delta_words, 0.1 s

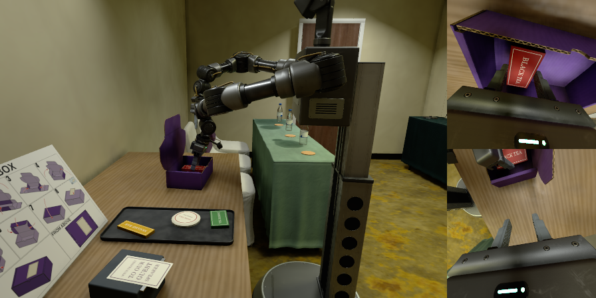R -119 272 1460, -2 97 -26, -99 2 17, 44. L -136 427 1268, -30 95 5, -17 0 -99, 54. Base. Camera 1299, 0 26 97, 100 -1 0

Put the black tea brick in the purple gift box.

R right 1 L right 1 down 26 away 1 tipaway 0 open 11 B500500500
